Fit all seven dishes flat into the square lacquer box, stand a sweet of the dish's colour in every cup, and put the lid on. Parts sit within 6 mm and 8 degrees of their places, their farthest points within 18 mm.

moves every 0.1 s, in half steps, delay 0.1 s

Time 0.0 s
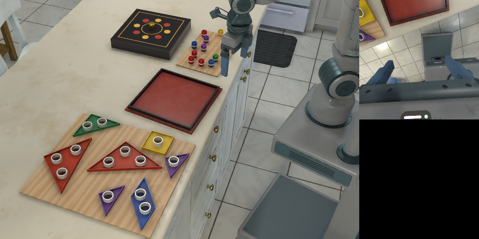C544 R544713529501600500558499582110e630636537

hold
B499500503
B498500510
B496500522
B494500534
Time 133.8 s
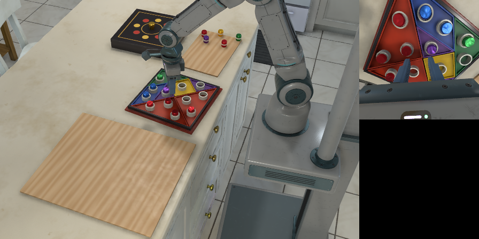C544 R495760561500600500482500598037e557643534

R541500609
R542500612
R542500612
R542500612
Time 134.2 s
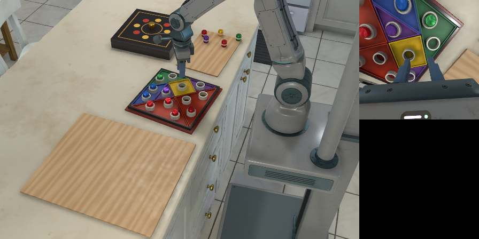C544 R504760585500600500482500598037e558644543

R542500612
R542500612
R542500612
R542500612
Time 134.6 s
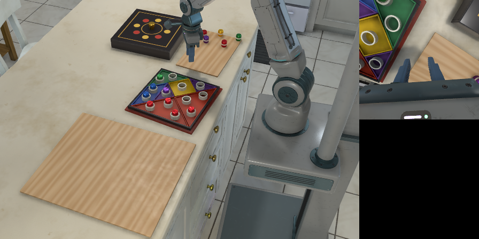C544 R513760609500600499482501598037e557647554

R542500612e488524553
R542500612
R543500610
R542500607
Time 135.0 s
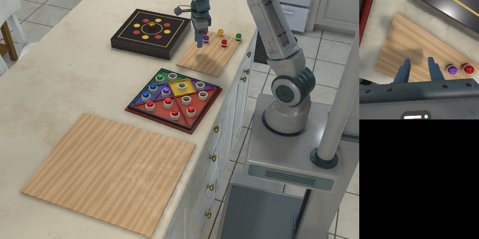C544 R522760633500600499482501598037e555653566

R538502603
R529514581
R519526555
R510526527
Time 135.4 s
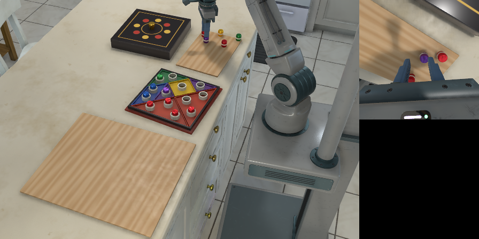C544 R529763651500600499482501598037e555661578

R504518509
hold
R500502500
hold
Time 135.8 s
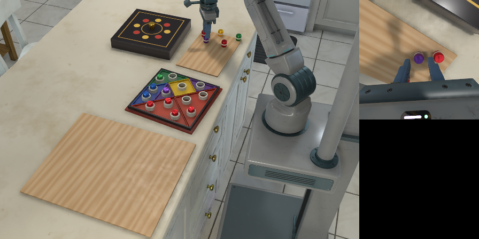C544 R529765652500600499482501598037e555662580

hold
R500512500
R500522500
R501524498
R501518498
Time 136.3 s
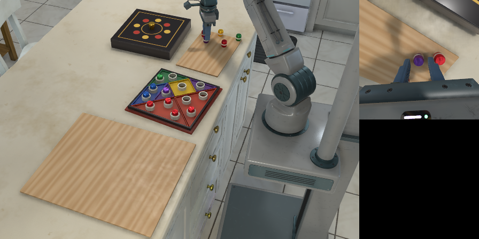C544 R529769652500600499482501598037e554663581

hold
hold
R500500500500500500484
hold
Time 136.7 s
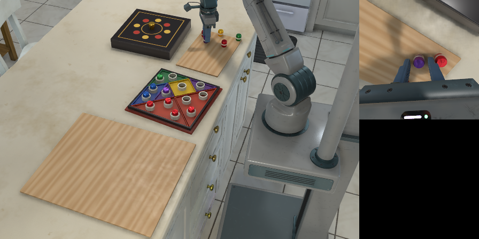C544 R529770652500600500482500598026e554663581

hold
hold
hold
R498500499500500500497
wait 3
R500492500
R501480498
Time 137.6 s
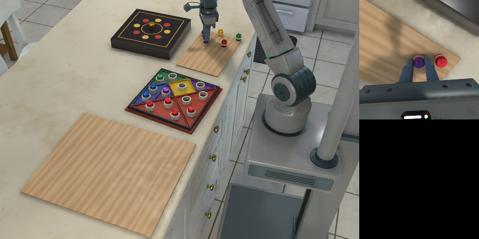C544 R529770652500600499482501598023e554663581

R501458491
R499444478
R495452449
R490472421
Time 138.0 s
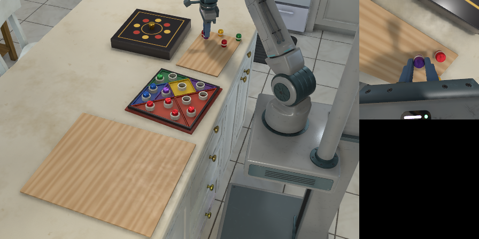C544 R529761649500600500482500598023e556657575

R486488400
R487496391
R487500386
R486502384
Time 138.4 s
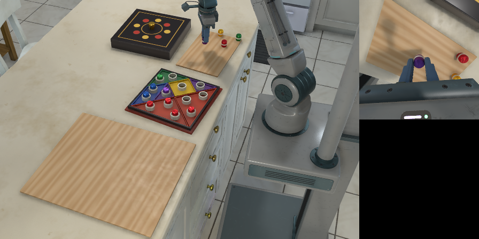C544 R527758627500600500482500598023e560648560

R486500384
R488500385
R487500386
R487500386
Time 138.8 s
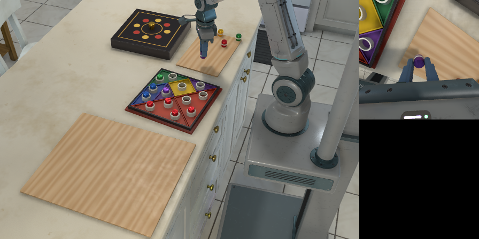C544 R524758602500600500482500598023e566642547

R486500388
R488502396
R490506418
R493512443
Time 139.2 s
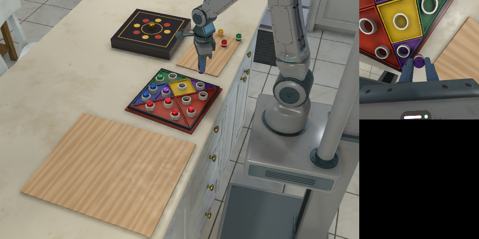C544 R521759579500600500482500598023e572639538

R496514470
R499512490
hold
R500502500
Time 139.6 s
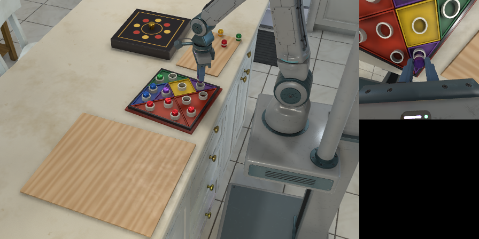C544 R521761573500600500482500598023e571639538

hold
hold
R500508500
R502516501
R502522501
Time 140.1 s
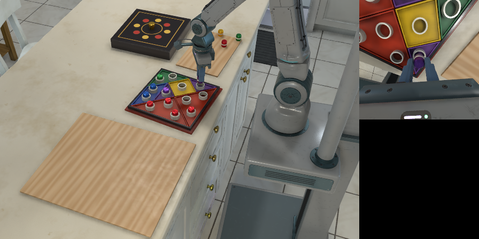C544 R521762573500600500482500598023e570639538

R499522502
R500520500
R500518500e482506499
R500514500
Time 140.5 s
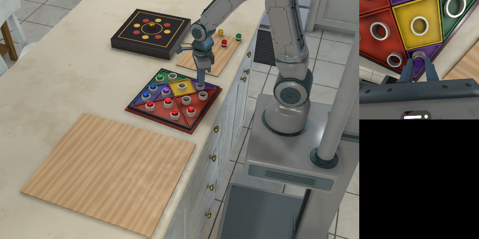C544 R521767573500600500482500598023e567640540

R498510499
R500506500
hold
hold
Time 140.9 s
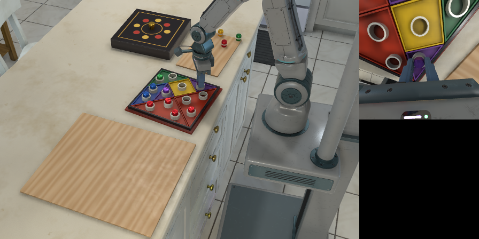C544 R521769573500600500482500598023e565641539

R500500500
R500500500500500500508
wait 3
R500498500
R502490501
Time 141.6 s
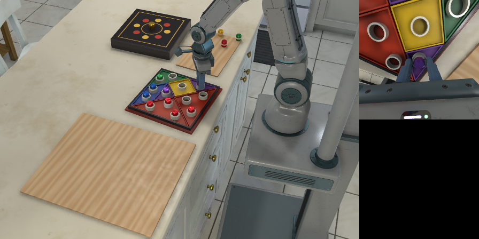C544 R521769573500600500482500598031e565641539

R502478504500500500506
R508464518
R515456539
R527466569
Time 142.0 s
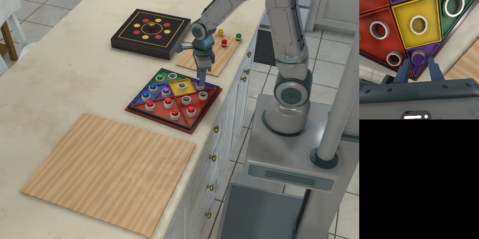C544 R522763576500600500482500598037e570639539

R537484593
R543496610
R546500617
R546500617
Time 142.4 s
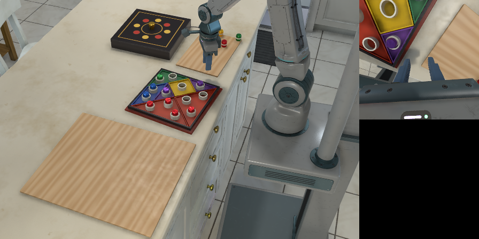C544 R530759596500600499482501598037e569641546

R546500617
R546500617
R546500617
R545500614
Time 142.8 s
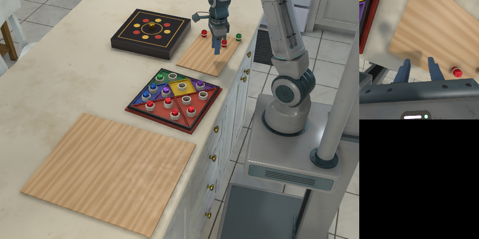C544 R538760618500600499482501598037e566644556

R543502606
R533514583
R523524557
R511526529
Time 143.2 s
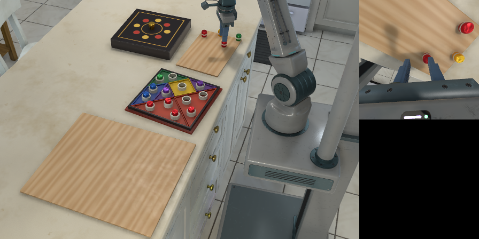C544 R547761641500600499482501598037e564651570

R503518511
hold
R498502499
hold
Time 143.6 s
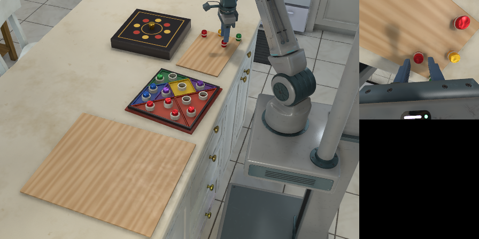C544 R548765645500600499482501598037e563654575

hold
R501512498
R501522498
R500524500
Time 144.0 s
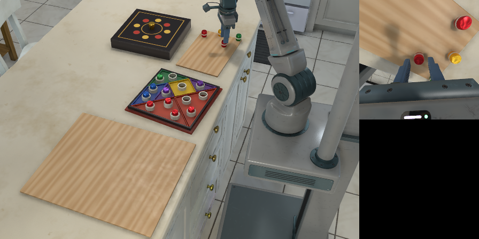C544 R548767644500600499482501598037e563654575

R500518500
R501510498
hold
hold
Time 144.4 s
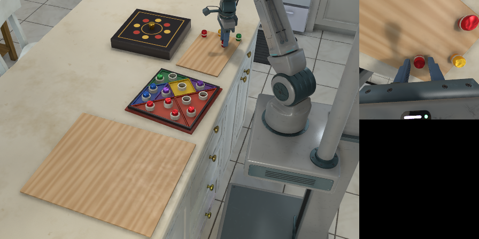C544 R548770644500600499482501598037e562656576

R501500503500500500484
hold
R500500500
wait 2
R500500500500500500497
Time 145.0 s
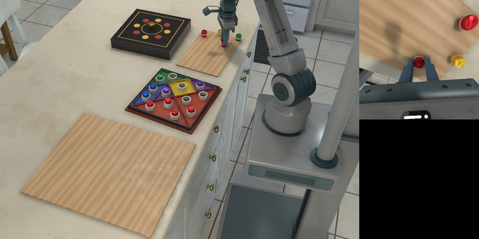C544 R548770644500600499482501598023e562656577

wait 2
R500492500
R499478497
R496458491
R491446476
R476454449
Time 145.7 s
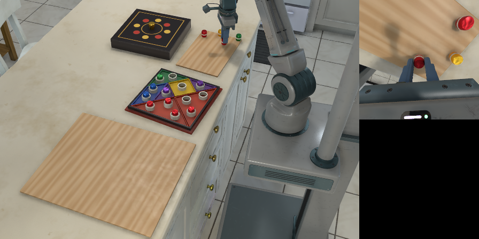C544 R548765644500600499482501598023e563654574

R463472421
R454488400
R449496388
R449500385e505474431
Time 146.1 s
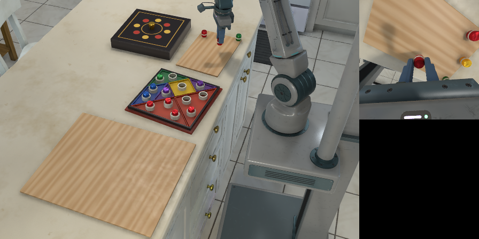C544 R540758625500600500482500598023e566645558

R449502385
R447502384
R449500385
R449500385
